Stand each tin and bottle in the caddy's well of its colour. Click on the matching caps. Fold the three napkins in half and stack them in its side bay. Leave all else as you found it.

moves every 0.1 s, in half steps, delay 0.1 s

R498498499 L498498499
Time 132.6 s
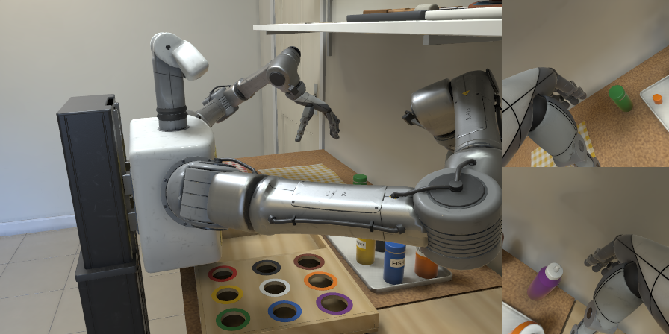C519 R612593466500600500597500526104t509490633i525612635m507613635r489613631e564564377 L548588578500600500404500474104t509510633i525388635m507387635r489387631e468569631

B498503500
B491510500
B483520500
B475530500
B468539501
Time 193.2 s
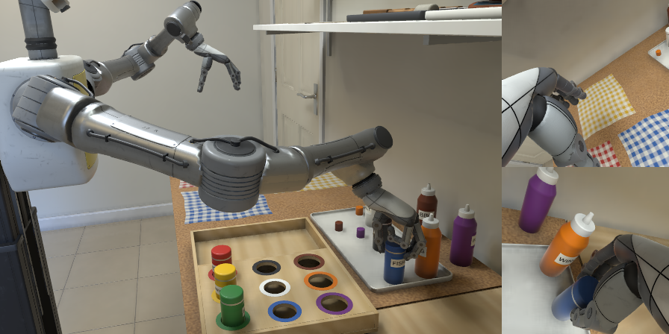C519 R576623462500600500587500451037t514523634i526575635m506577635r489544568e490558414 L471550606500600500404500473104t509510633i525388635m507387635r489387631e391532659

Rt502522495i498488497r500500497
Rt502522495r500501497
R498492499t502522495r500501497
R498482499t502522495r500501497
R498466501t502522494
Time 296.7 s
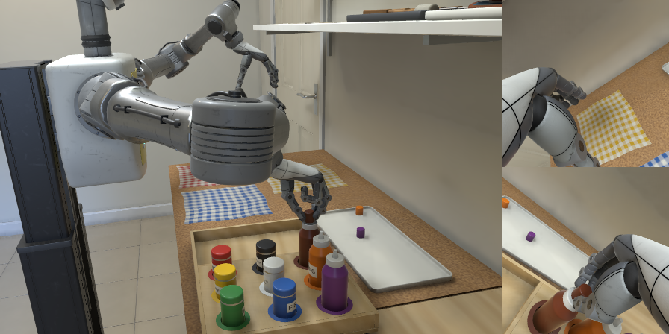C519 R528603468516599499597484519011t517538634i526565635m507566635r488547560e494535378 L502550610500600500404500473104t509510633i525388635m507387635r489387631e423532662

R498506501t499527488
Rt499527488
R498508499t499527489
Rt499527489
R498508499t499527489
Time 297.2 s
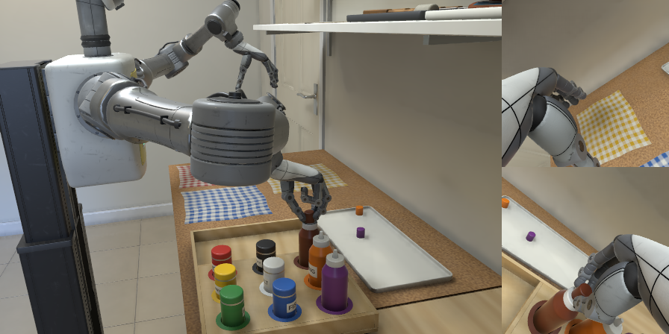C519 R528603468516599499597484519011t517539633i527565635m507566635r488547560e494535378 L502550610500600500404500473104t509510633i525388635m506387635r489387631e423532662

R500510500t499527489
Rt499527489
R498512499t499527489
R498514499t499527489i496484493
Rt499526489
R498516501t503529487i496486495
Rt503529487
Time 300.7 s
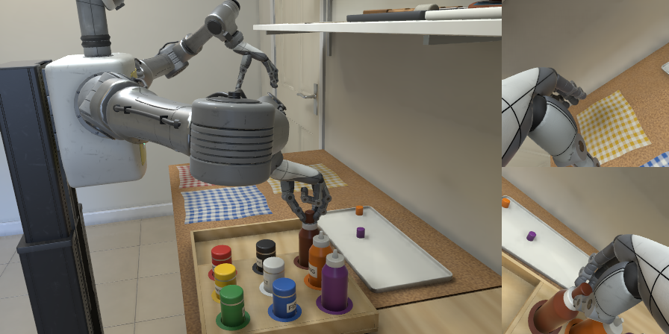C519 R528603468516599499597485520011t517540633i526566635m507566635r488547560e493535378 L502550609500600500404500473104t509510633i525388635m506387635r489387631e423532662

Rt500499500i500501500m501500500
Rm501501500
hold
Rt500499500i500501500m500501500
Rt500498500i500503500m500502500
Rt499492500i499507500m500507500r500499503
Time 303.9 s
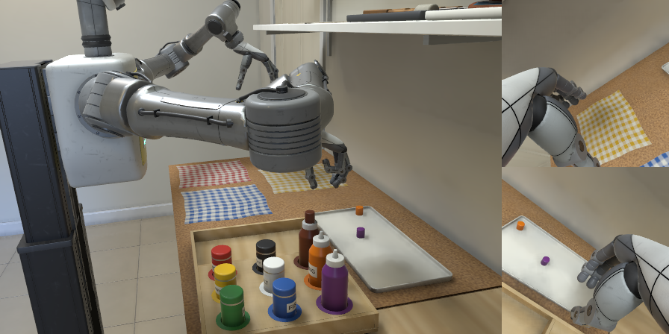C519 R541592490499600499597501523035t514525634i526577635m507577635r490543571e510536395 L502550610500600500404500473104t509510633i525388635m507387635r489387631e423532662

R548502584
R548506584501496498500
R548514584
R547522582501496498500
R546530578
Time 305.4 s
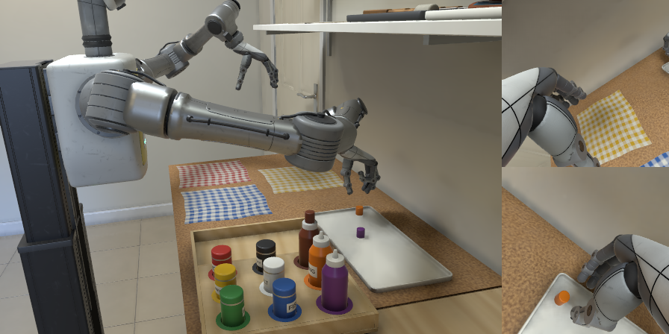C519 R574622549498600499596502527035t514525634i526577635m507577635r490543571e528558456 L502551610500600500404500473104t509510633i525388635m507387635r489387631e423532662

R506554505
R500540500
R499530496
R499526496e492524507
R499522496
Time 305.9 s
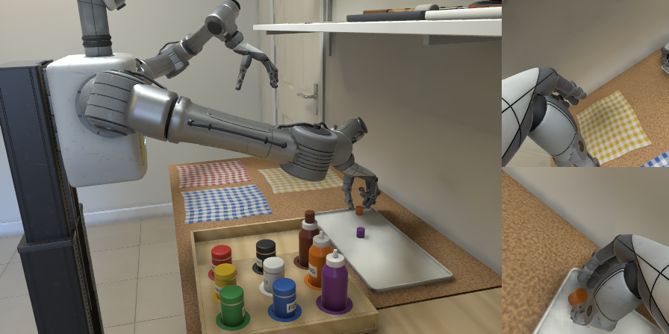C519 R576635550499600500596501527035t514525634i526577635m507577635r490543571e526564461 L502550610500600500404500473104t509510633i525388635m506387635r489387631e423532662

R497520497
hold
R499502498
hold
hold
hold
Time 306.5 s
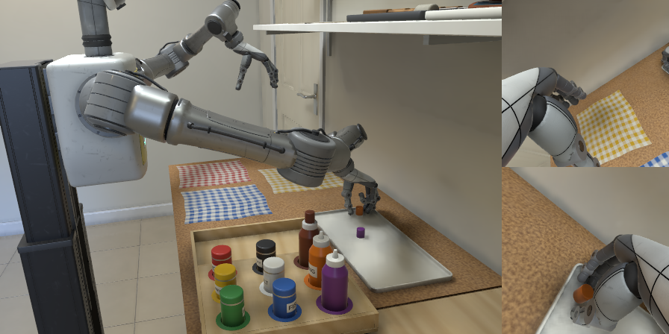C519 R576638551499600500596501527035t514525634i526577635m507577635r490543571e525568461 L502550610500600500404500473104t509510633i525388635m507387635r489387631e423532662

hold
hold
R499496496
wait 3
Rt501504500i500497500m500497500
Rt501506500i500495500m500495500
Ri500495500m500495500
Rt501505500i500495500m500495500
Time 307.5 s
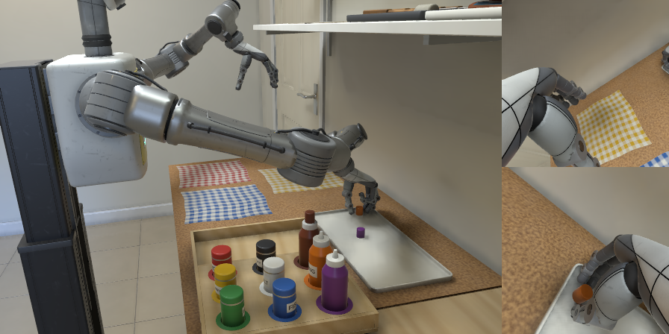C519 R576638550499600500596501527030t515528634i526574635m507574635r490543571e525567461 L502550610500600500404500473104t509510633i525388635m506387635r489387631e423532662

Rt501504500i500495500m500495500
Rt501504500i500495500m500495500
Rt501504500i500495500m500495500
Rt501504500i500495500m500495500
Rt500501500i500499500m500499500
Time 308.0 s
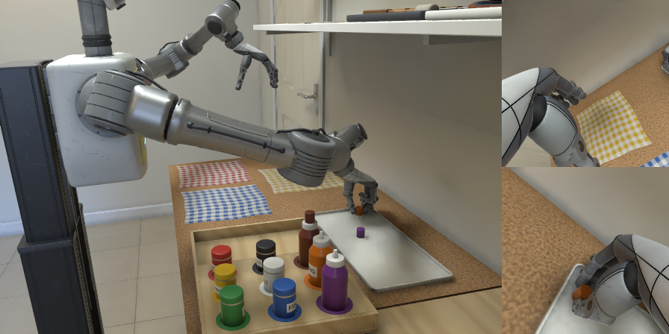C519 R576638550499600500596501527016t516534635i526567636m507567636r490543571e525567461 L502550610500600500404500473104t509510633i525388635m506387635r489387631e423532662

Rt501509497i499497498m500497498r500500499
Rt502516494i499494497m500494496r500500497
Rt502521493i498491497m499491496
Rt502518494r500500497
Rt501517494i498490497m499490496r500500497
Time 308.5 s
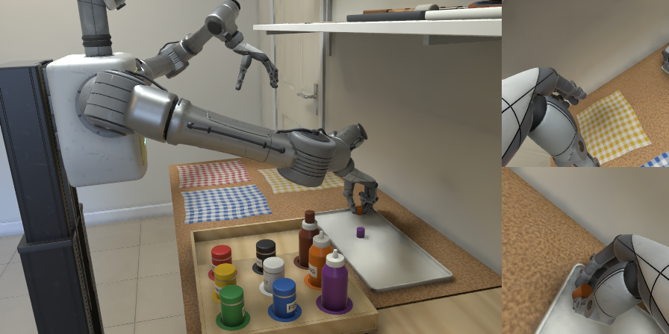C519 R576638550499600500596501527013t516537634i526566635m507566635r490543569e525567461 L502551610500600500404500473104t509510633i525388635m507387635r489387631e423532662

Rt501517494r500500497
Rt501517494r500500497
Rt501517494r500501497
R499492496t501517494r500501497
R499482496t501517494r500501497
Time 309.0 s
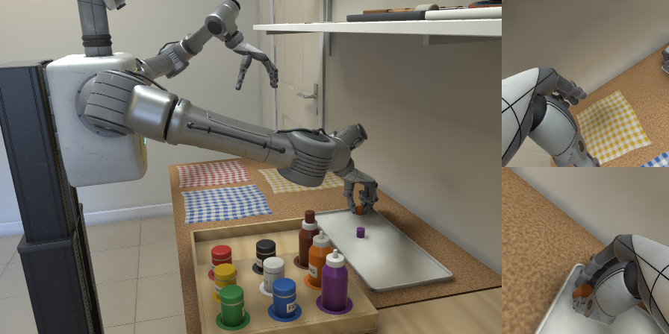C519 R576638550499600500596501527012t516537634i525566635m506565635r490544564e525567461 L502550610500600500404500473104t509510633i525388635m506387635r489387631e423532662

R499466498t501517494
R498450499t500517494r500501498
R495436491t500517494
R493428483t500517494r499502499
R487432469t500517494
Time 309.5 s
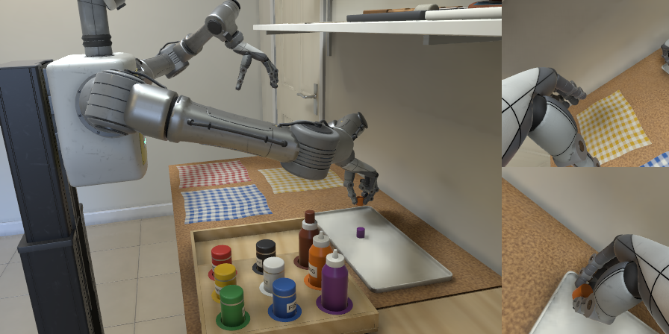C519 R576628550499600500596500527012t516537634i525566635m506565635r489545561e527562459 L502551610500600500404500473104t509510633i525388635m507387635r489387631e423532662

R481442456t500517494
R474452441500502500500t500517494e502484443
R468462426t500517494
R462468415499502502500t500517494
R461470411499504502500t500517494
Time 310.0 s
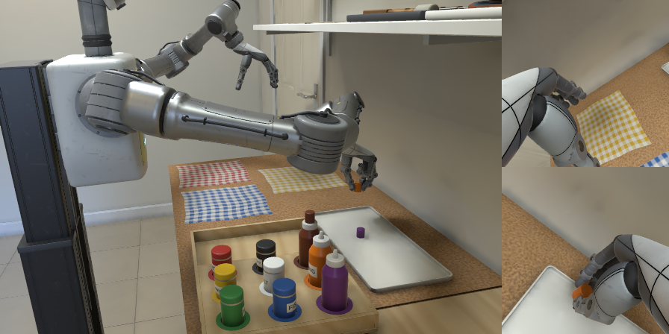C519 R570614538500600501597499526012t516537634i525565635m506565635r489547560e528555444 L502551610500600500404500473104t509510633i525388635m506387635r489387631e423532662

R461472411t499517494
R461472411499502502500t499517494
R461470411499502502500t499517494
R461470409t499517494
R461470409499502502500t499517494
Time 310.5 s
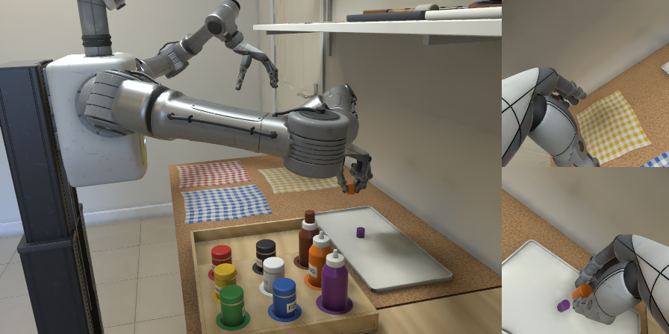C519 R560606513500600501597500523012t516537634i525565635m506565635r489547560e522547417 L502550610500600500404500473104t509510633i525388635m507387635r489387631e422532662

R461470411499502502500t499516494
R461470411499504502500t499516494
R461472411t499517494
R459472412t499517494m500492496
R461472411500502500500t498517494
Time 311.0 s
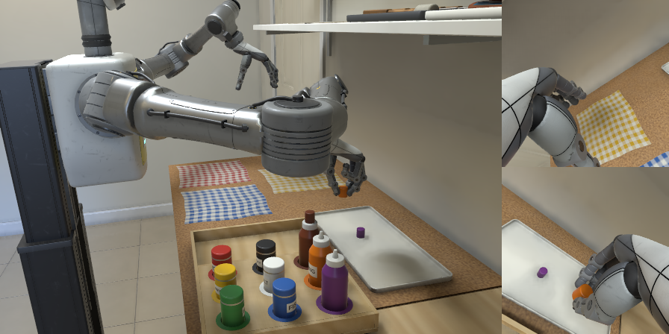C519 R551599492500600500598500521012t516537634i525565635m506565635r489547560e514540399 L502550610500600500404500473104t509510633i525388635m507387635r489387631e423532662

R461476409500504500500t498517494
R459480410t498517494
R459486410t498517494
R458490408499500502500t498517494
R462494413t498517494
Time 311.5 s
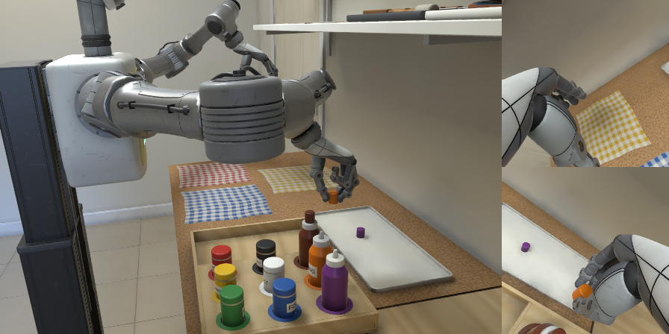C519 R541593469500600500598500520012t516537634i525565635m506565635r489547560e494528379 L502550609500600500404500473104t509510633i525388635m506387635r489387631e423532662

R465496423t498517494
R471502438t498517494
R478508454t498517494
R487514469t498517494
R494518485t497517494
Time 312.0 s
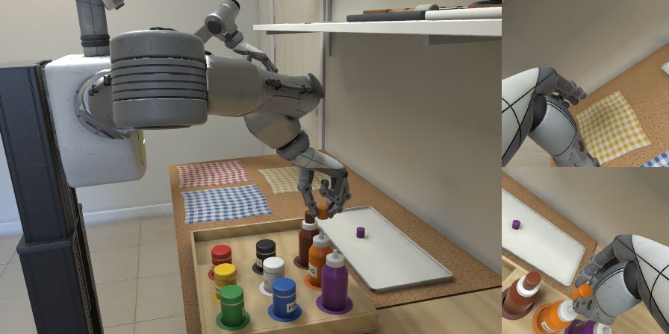C519 R532594450500600500598500520012t516537634i525565635m506565635r489547560e473515369 L502550609500600500404500473104t509510633i525388635m506387635r489387631e423532662

R496516493t497517494
R498508499t497517494
Rt497517494
Rt497517494
Rt497517494
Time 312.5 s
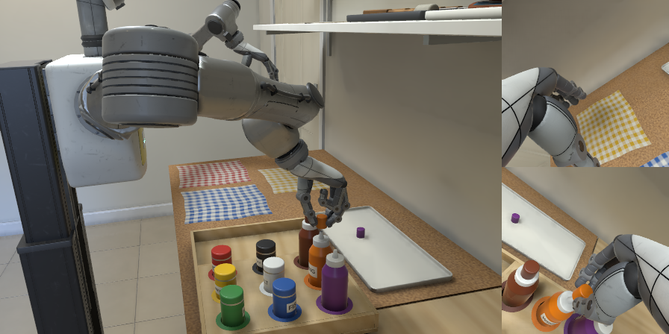C519 R532597448499600500598501520012t516537634i525565635m506565635r489547560e473515369 L502550609500600500404500473104t509510633i525388635m507387635r489387631e423532662

Rt497517494
Rt497517494
R499498502t497517494
Rt496517494
Rt496517494
Rt496517494
Rt496517494
R498500499t497520493i498489496m500490496
R496502499503500497500t498527489i498485494m500487494
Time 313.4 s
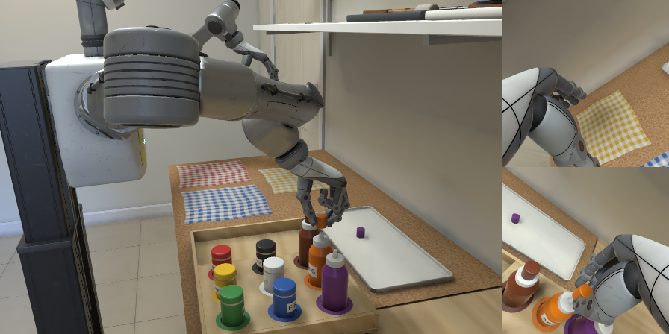C519 R532596449499600500598501520012t516537634i525565635m506565635r489547560e473515369 L502550609500600500404500473104t509510633i525388635m507387635r489387631e423532662

R496502499505500496500t498528488
R496504499505500496500t498529488i497485494m500486494
R496506499505500496500t498528488
R498506499503500497500t498528488
R498504501501500498500t498529488
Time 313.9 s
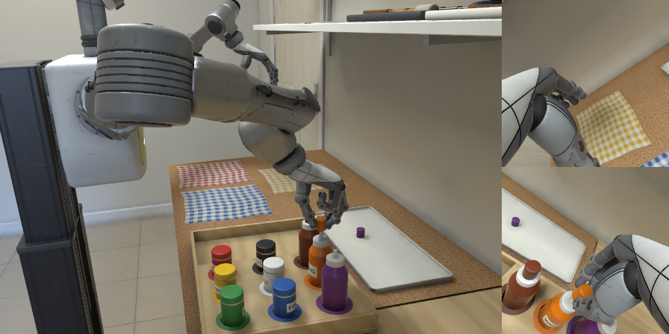C519 R532598448502600504598497520011t516537634i525565635m507565635r489547560e472515368 L502550609500600500404500473104t509510633i525388635m506387635r489387631e423532662

R498506501t498528488m499486493
R498506501t498528488
R498506501t498529488
R498506499t497525490i498486495m500487494
R498506499t496519493i499489497m500490496
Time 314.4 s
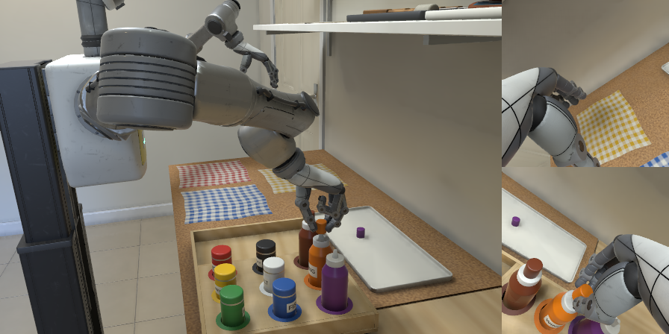C519 R532600449503600504598496520011t516537634i525565635m506565635r489547560e472516368 L502550609500600500404500473104t509510633i525388635m506387635r489387631e423532662

R498504501t495519493
R498504501t495519493i498489496
R498506501t495520493
R498506499t495520493
R498506499t496520492i497490496
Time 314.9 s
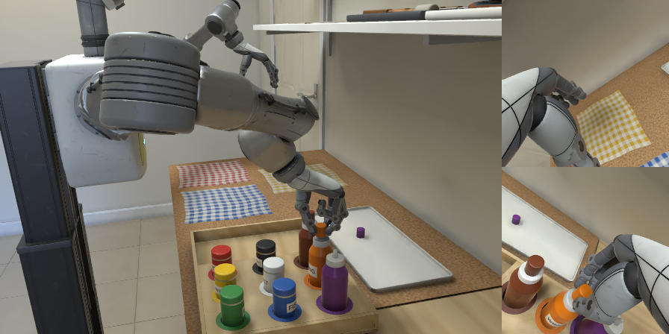C519 R532602449503600504598496520012t516537634i526564635m507565635r489547560e473517368 L502550609500600500404500473104t509510633i525388635m507387635r489387631e423532662

R498504501t496521492
R498504501t496520492
Rt495520492
R498502499t495520492
R498504499t496522492i498489496m500490495
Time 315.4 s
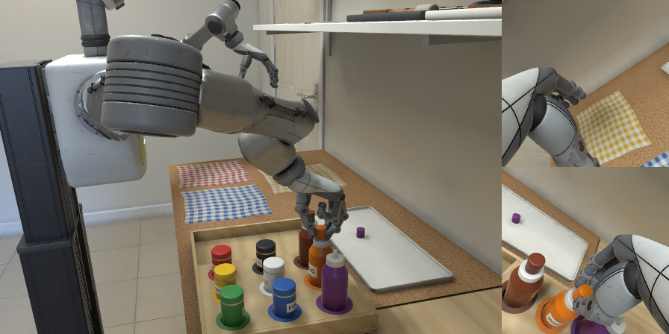C519 R532603449503600504598496520012t516537633i525564635m507565635r489547560e473518368 L502550609500600500404500473104t509510633i525388635m507387635r489387631e423532662

Rt496523492i498488496m500489495
R498506501t496526490i498486495m500488494
Rt497529488i497485494m499486493
R496508499t497529488
Rt497529488
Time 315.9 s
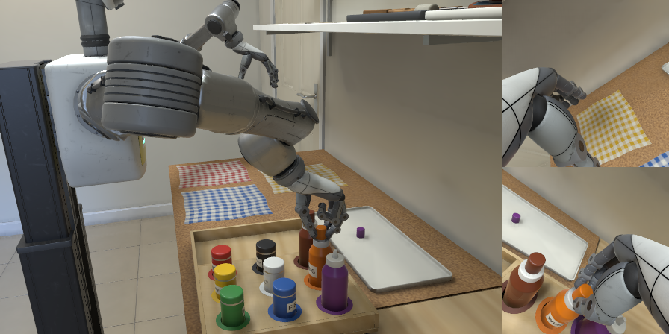C519 R532603449503600504598496520011t516537633i526564635m507565635r489547560e473518368 L502550609500600500404500473104t509510633i525388635m506387635r489387631e423532662

R498510499t497529488
Rt497529488
R496510499t497529488
R496512499t497529488
R498514499t497529488
R498514499t496529488
R499500498500500500500t503530487i498486495
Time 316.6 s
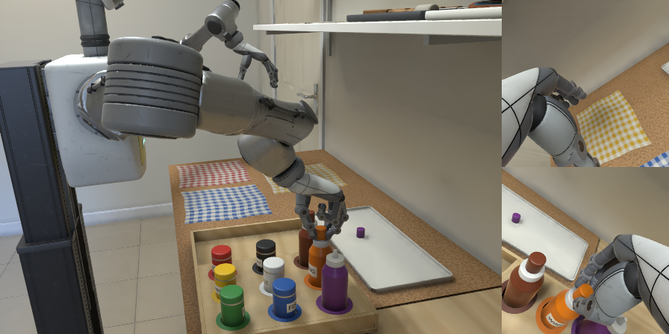C519 R532604449504600504598496520011t516537633i525564635m506564634r489547560e474518368 L502550610500600500404500473104t509510633i525388635m507387635r489387631e423532662

R498500499t503530487
Rt503530487
Rt503530487
Rt503530487
Rt503530487
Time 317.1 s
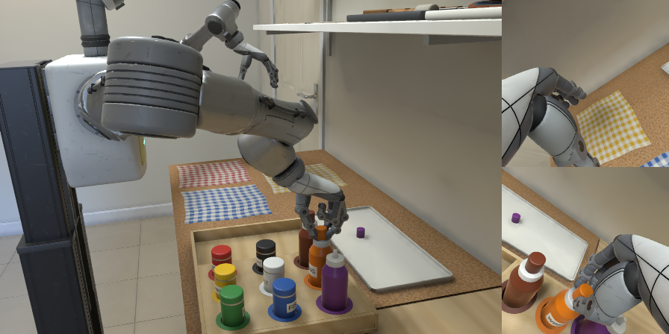C519 R532603449504600504598495520011t516537633i527564635m506565635r489547560e473518368 L502550609500600500404500473104t509510633i525388635m506387635r489387631e423532662

Rt503529487
R498500501501500502500t503529487
R498496501t503529487
R498494501t503529488i496485494
R498492501t503529488m499485493
R496492499t503529488
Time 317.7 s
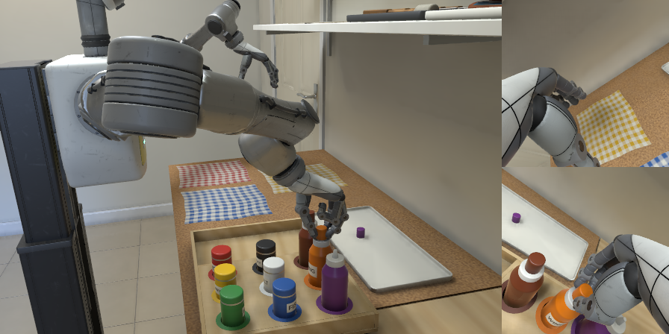C519 R532603449503600504598496520011t516538633i526564635m506565635r489547560e473518368 L502550609500600500404500473104t509510633i525388635m507387635r489387631e423532662

R496492499t504529488m500485493
R498494501t503529488
Rt503529488
Rt503529488
Rt503530488
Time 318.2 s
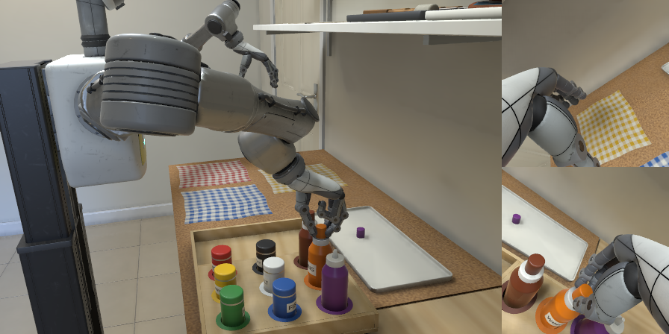C519 R532602449503600504598496520011t516537634i525564635m506565635r489547560e473517368 L502550609500600500404500473104t509510633i525388635m507387635r489387631e423532662

Rt503530488
R498498499t503529487
R498502499t503529487
R498506501t503529487
R496504501t503529487
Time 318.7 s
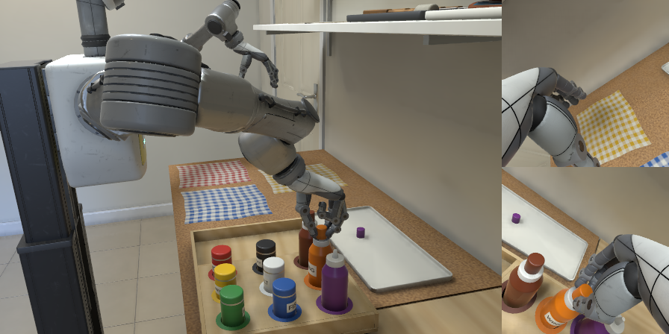C519 R532603448503600504598496520011t516538634i525565635m506565635r489547560e473517368 L502550609500600500404500473104t509510633i525388635m506387635r489387631e423532662

R496502501t503529487
Rt503529487
Rt503529487
Rt503529487
Rt503526489i498486494m499486493
Rt501512496i499494498m500494497
Rt500499500i499500500m501500500
Ri499501500m501501500
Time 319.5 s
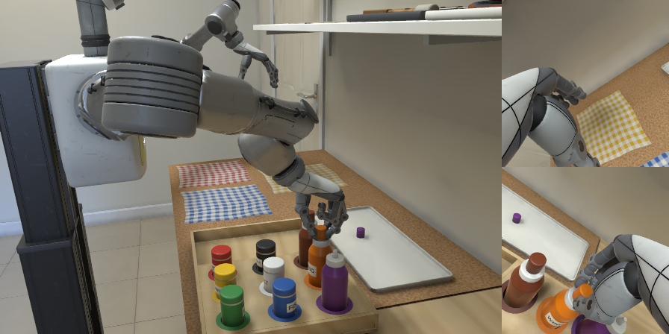C519 R532603449503600504598496520011t516537634i526564635m506565635r489547560e473518368 L502550609500600500404500473104t509510633i525388635m506387635r489387631e423532662

Ri500501500m500501500
Rt500500499i500501500m500501500
Rt500499500i500502500m500502500
Rt499495500i500506500m500506500r500499502
Rt498490500i500510500m500511500r500498505
Ri500509500m500509500r500499506
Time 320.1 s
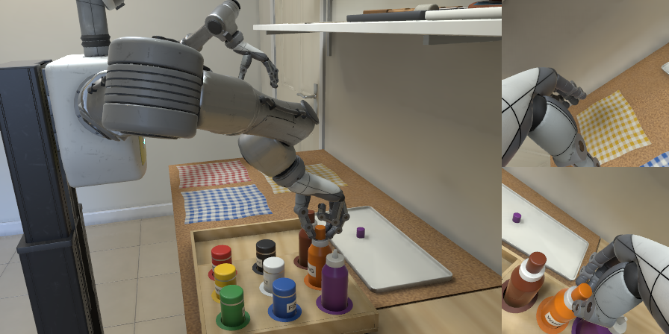C519 R532604449503600504598496520022t516532634i526570635m507570635r489546561e473518368 L502550609500600500404500473104t509510633i525388635m507387635r489387631e423532662

R498498499t499494500i500504500m500504500r500499506
Rr501499505
Rr501498504
Rr500499503
hold
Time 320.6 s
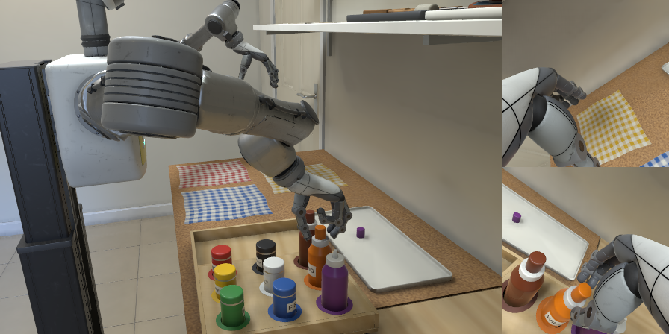C519 R532604449503600504598496520036t514524634i526577635m507577635r489543570e473518368 L502550609500600500404500473104t509510633i525388635m507387635r489387631e423532662

Rt500501500r500500501
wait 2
R498490501
R498480501499500502500
R498464501497500503500
R501450502495500504500
R505450511495500504500
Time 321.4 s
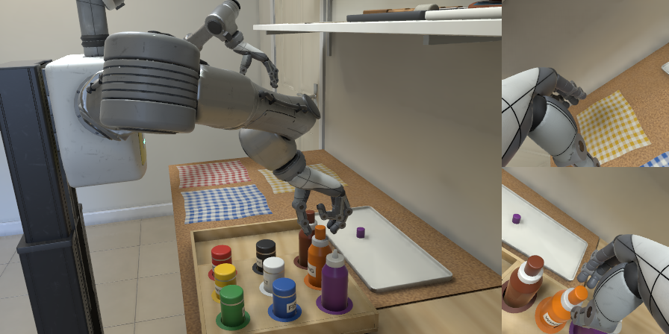C519 R532600449502600503598498520035t514525634i526576635m507577635r489543571e472516368 L502550609500600500404500473104t509510633i525388635m507387635r489387631e423532662

R510460520497500505500
R519476536
R527488550500498500500
R536498565500496500500
R542500577500496500500
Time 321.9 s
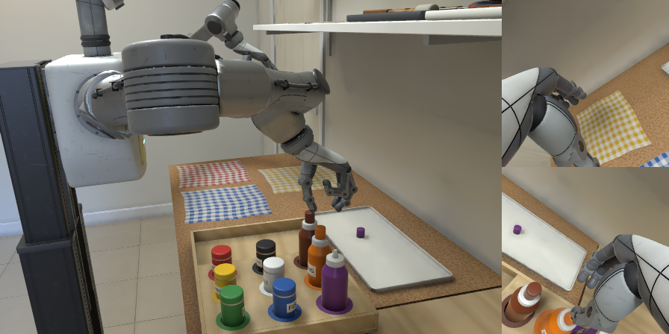C519 R536591456499600501598501520035t514525634i526576635m507577635r489543571e480519371 L502550609500600500404500473104t509510633i525388635m506387635r489387631e423532662

R546502584499496498500
R547504588499494498500
R544510587
R544518585499496498500e576542573
R543528581501496498500e565538572
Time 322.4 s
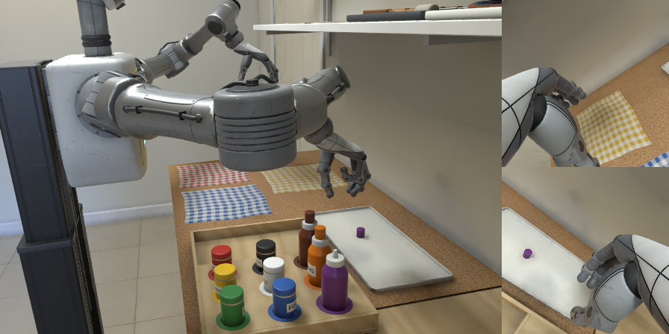C519 R548593478498600500597502524035t514525634i526576635m507577635r489543571e503534386 L502550609500600500404500473104t509510633i525388635m507387635r489387631e423532662

R542536579e558544575 Le504504501
R541546575
R537554570
R534566565
R533568563
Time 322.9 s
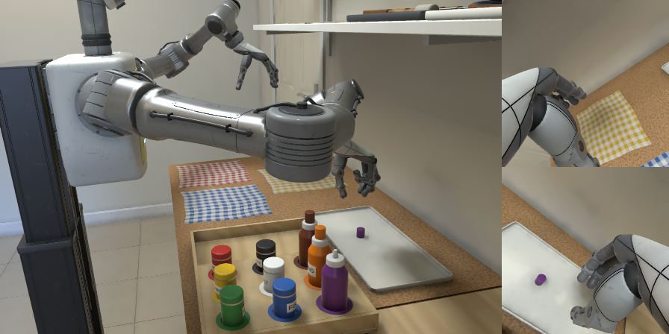C519 R560603499498600500597502526035t514525634i526576635m507577635r489543571e517545406 L502550610500600500404500473104t509510633i525388635m506387635r489387631e423532662

R531572555
R527574548
R519572536
R511570524
R505560509
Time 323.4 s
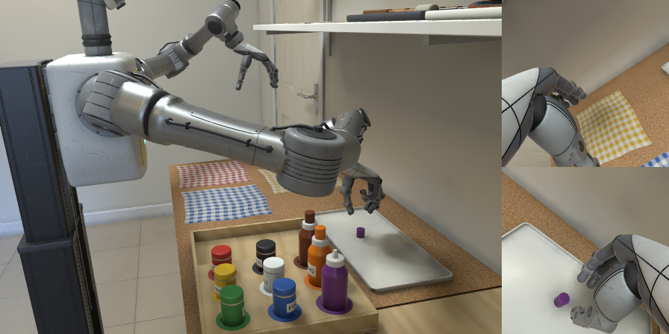C519 R568622513498600500597502526035t514525634i526576635m507577635r489543571e522557422 L502550610500600500404500473104t509510633i525388635m506387635r489387631e423532662

R500548500
R499534496
R499530496
R499526496
R498520499
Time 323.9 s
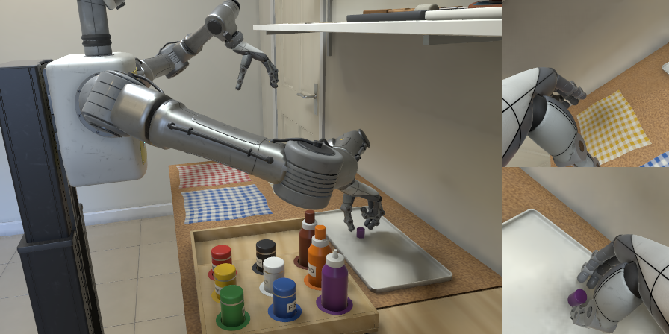C519 R569635515499600500597501526035t514525634i526576635m507577635r489543571e522564425 L502550610500600500404500473104t509510633i525388635m506387635r489387631e423532662

R497512497500500500500
R497506497
hold
hold
R499498498
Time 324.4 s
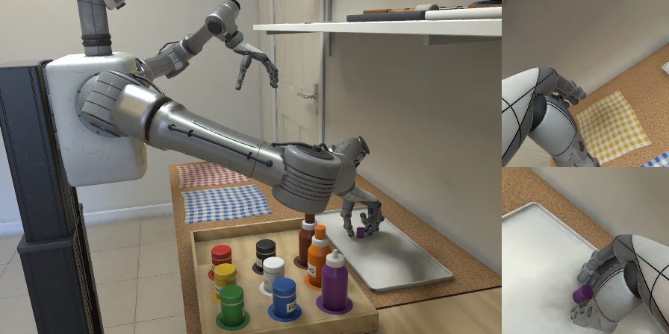C519 R568638515499600500597501526035t514525634i526576635m507577635r489543571e521566425 L502550610500600500404500473104t509510633i525388635m507387635r489387631e423532662

hold
hold
R499498496
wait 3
Rt500501500i500498500m500498500
Rt501504500i500495500m500496500
Rm500496500
Ri500495500m500496500
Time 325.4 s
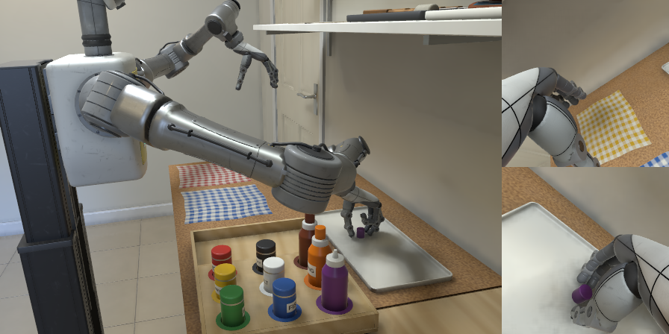C519 R569638514499600500597501526032t515526634i526574635m507575635r489543571e521566425 L502550610500600500404500473104t509510633i525388635m506387635r489387631e423532662

Rt500503500i500495500m500496500
Ri500495500m500496500
Rt500503500i500495500m500496500
Rt500503500i500495500m500496500
Rt500503500i500495500m500496500
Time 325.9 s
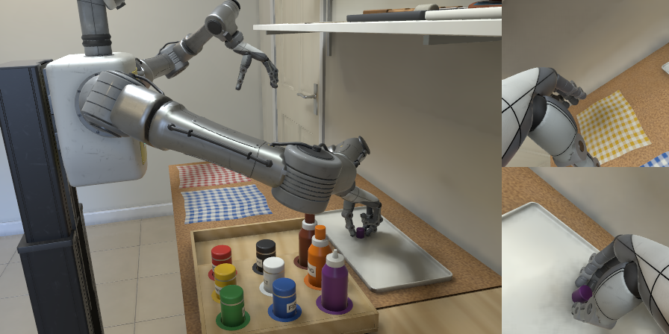C519 R569638514499600500597501526020t515531634i526567635m507568635r489543571e521566425 L502550610500600500404500473104t509510633i525388635m507387635r489387631e423532662

Rt500503501i500494500m500496501
Rt500499500i500499499m500496500
R499498498t500505499i499497499m500498499
Rt501514496i498495498m500496497r500500497
Rt502518495i498493498m500495497
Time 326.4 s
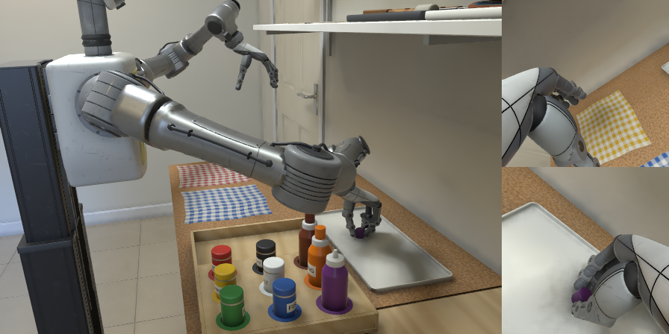C519 R569638514499600500597501526015t515531634i526562635m507564636r489543571e521565425 L502550610500600500404500473104t509510633i525388635m507387635r489387631e423532662

Rt501513496i499494498r500500497
Rt501514496i499491497m500493497r500500497
Rt501514496r500500497
Rt501514496m500492497r500500497
Rt501515495r500501497
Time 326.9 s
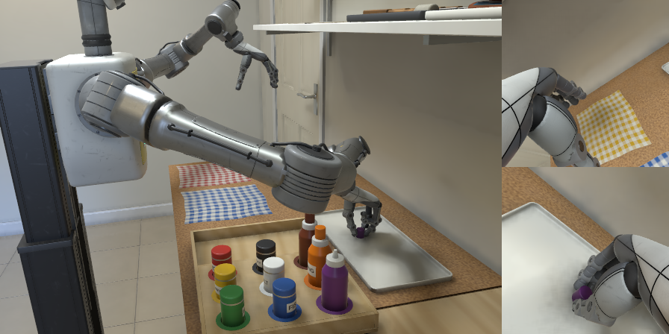C519 R569638514499600500597501526013t516534634i526562635m507564635r489544566e521565425 L502550610500600500404500473104t509510633i525388635m507387635r489387631e423532662

R498494499t501515495r500501497
R498486499t501516495r500501497
R499472498t501516495
R499452498t501516495i498491497m499492496r500501498
R496438495t501517495m499491496
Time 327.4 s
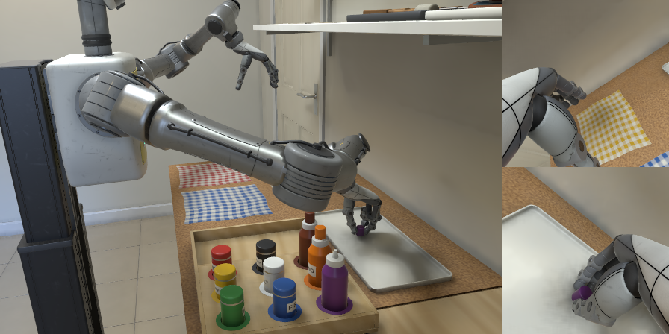C519 R569635514499600500597501526012t516534634i526562635m507564635r489545562e521564425 L502550610500600500404500473104t509510633i525388635m506387635r489387631e423532662

R494428485t501517495r500502499e503468482
R490428474t501518494
R484434459500502500500t501519494i497490497
R477444444500504500500t501519494
R470454427501506502500t501519494i498490496
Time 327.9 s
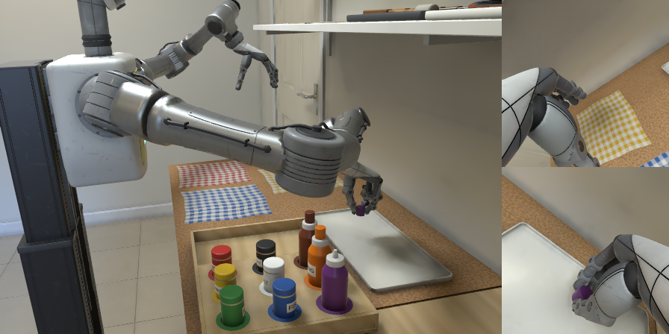C519 R567618509500600501597500525012t516535634i526561636m507564635r489547560e521555418 L502550610500600500404500473104t509510633i525388635m507387635r489387631e423532662

R467460416499506502500t501518494i498490496
R466462412498506501500t501518494
R466462412500506500500t501519494m500491496
R466462412501506502500t501519494
R466462412499506502500t501519494
